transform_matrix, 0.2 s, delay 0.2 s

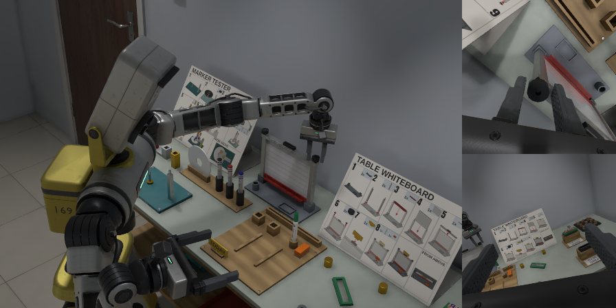R 345 -298 480, 81 58 -7, 57 -82 -10, 110. L 553 480 225, 0 0 -100, -99 14 0, 33. Base. Camera 468 -1180 1310, -10 83 -55, 99 13 2
right matrix: 0.113 0.570 0.814 0.345 -0.037 -0.816 0.577 -0.298 0.993 -0.095 -0.071 0.480; gripper: 0.110
left matrix: -0.139 -0.990 -0.003 0.553 -0.990 0.139 0.001 0.480 0.000 0.003 -1.000 0.225; gripper: 0.033
base: 0.000 0.000 0.000

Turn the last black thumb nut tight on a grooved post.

left matrix: 0.670 -0.742 -0.004 0.553 -0.742 -0.670 -0.002 0.479 -0.001 0.004 -1.000 0.224
